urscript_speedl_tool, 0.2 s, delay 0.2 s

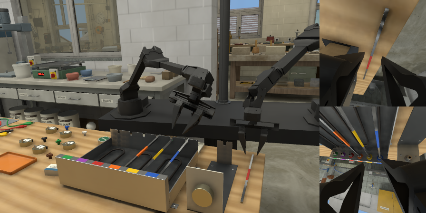R 44 281 712, -52 63 -58, 85 34 -39, 34. L 282 388 742, -15 94 -31, 90 1 -43, 34. Camera 1239, -1 28 96, 100 5 0

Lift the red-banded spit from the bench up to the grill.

speedl(in_tool([-0.001, 0.000, -0.001, 0.00, 0.00, 0.00]), a=5) # right
rq_move(125) # right
speedl(in_tool([-0.002, -0.001, 0.000, 0.00, 0.00, 0.00]), a=5) # left
rq_move(123) # left
